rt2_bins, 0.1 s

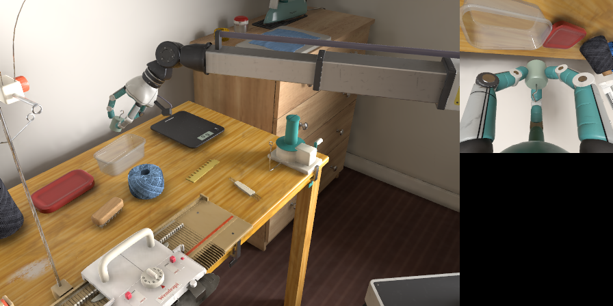R 1114 -333 928, 67 5 -75, 55 63 54, 29, tips 0 -22 146, 20 11 146, -20 12 146. Camera 900 725 1504, -8 -83 -56, -100 10 0

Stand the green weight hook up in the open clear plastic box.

0 133 123 129 129 127 127 229 128 128 128 128 128 128 128 128 128
